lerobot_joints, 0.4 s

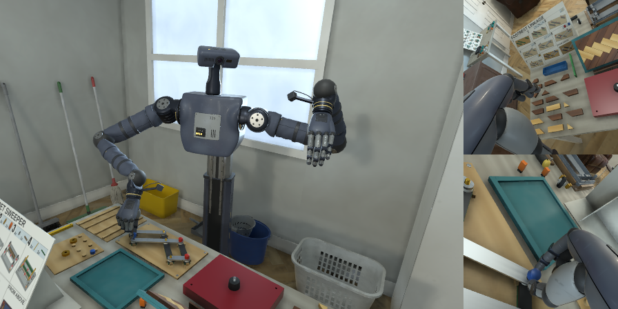R joints 42 55 -83 117 13 -56 70, 440 -183 60, 0 0 -100, 98 21 1, 6, tips 15 32 124, 16 60 125, 6 44 65, -10 42 58, -21 41 53. L joints 8 78 34 116 83 -99 19, 408 454 470, 0 0 -100, -100 0 0, 96, tips 15 12 123, 21 -106 124, 4 -106 125, -13 -107 122, -28 -104 102. Torso joints 784. Base. Camera 1260 415 718, -92 -24 -30, -27 96 6
{"right_j1.pos": 41.6, "right_j2.pos": 55.1, "right_j3.pos": -83.1, "right_j4.pos": 117.1, "right_j5.pos": 13.3, "right_j6.pos": -55.6, "right_j7.pos": 70.0, "right_grip.pos": 6, "right_thumb_x.pos": 15.3, "right_thumb_y.pos": 31.6, "right_thumb_z.pos": 124.2, "right_index_x.pos": 15.8, "right_index_y.pos": 60.0, "right_index_z.pos": 125.1, "right_middle_x.pos": 6.3, "right_middle_y.pos": 44.5, "right_middle_z.pos": 65.2, "right_ring_x.pos": -9.9, "right_ring_y.pos": 41.7, "right_ring_z.pos": 58.4, "right_little_x.pos": -21.3, "right_little_y.pos": 40.7, "right_little_z.pos": 53.0, "left_j1.pos": 8.2, "left_j2.pos": 78.3, "left_j3.pos": 34.3, "left_j4.pos": 115.8, "left_j5.pos": 82.8, "left_j6.pos": -98.9, "left_j7.pos": 19.1, "left_grip.pos": 100, "left_thumb_x.pos": 15.0, "left_thumb_y.pos": 12.0, "left_thumb_z.pos": 123.1, "left_index_x.pos": 21.1, "left_index_y.pos": -105.7, "left_index_z.pos": 124.2, "left_middle_x.pos": 4.0, "left_middle_y.pos": -106.2, "left_middle_z.pos": 125.3, "left_ring_x.pos": -12.6, "left_ring_y.pos": -106.9, "left_ring_z.pos": 121.5, "left_little_x.pos": -28.2, "left_little_y.pos": -104.4, "left_little_z.pos": 102.2, "t1.pos": 783.9, "forward.pos": 0.0, "left.pos": 0.0, "turn_left.pos": 0.0}

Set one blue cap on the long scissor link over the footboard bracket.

{"right_j1.pos": 41.3, "right_j2.pos": 54.6, "right_j3.pos": -83.2, "right_j4.pos": 115.4, "right_j5.pos": 13.7, "right_j6.pos": -54.6, "right_j7.pos": 69.5, "right_grip.pos": 0, "right_thumb_x.pos": 15.6, "right_thumb_y.pos": 37.3, "right_thumb_z.pos": 122.9, "right_index_x.pos": 15.7, "right_index_y.pos": 54.6, "right_index_z.pos": 123.6, "right_middle_x.pos": 6.2, "right_middle_y.pos": 44.6, "right_middle_z.pos": 65.4, "right_ring_x.pos": -10.0, "right_ring_y.pos": 41.7, "right_ring_z.pos": 58.3, "right_little_x.pos": -20.9, "right_little_y.pos": 40.8, "right_little_z.pos": 53.2, "left_j1.pos": 8.2, "left_j2.pos": 78.2, "left_j3.pos": 34.3, "left_j4.pos": 115.8, "left_j5.pos": 82.8, "left_j6.pos": -98.9, "left_j7.pos": 19.1, "left_grip.pos": 100, "left_thumb_x.pos": 15.0, "left_thumb_y.pos": 12.0, "left_thumb_z.pos": 123.1, "left_index_x.pos": 21.1, "left_index_y.pos": -105.6, "left_index_z.pos": 124.2, "left_middle_x.pos": 4.0, "left_middle_y.pos": -106.2, "left_middle_z.pos": 125.3, "left_ring_x.pos": -12.6, "left_ring_y.pos": -106.9, "left_ring_z.pos": 121.5, "left_little_x.pos": -28.2, "left_little_y.pos": -104.4, "left_little_z.pos": 102.2, "t1.pos": 783.9, "forward.pos": 0.0, "left.pos": -0.1, "turn_left.pos": 0.0}
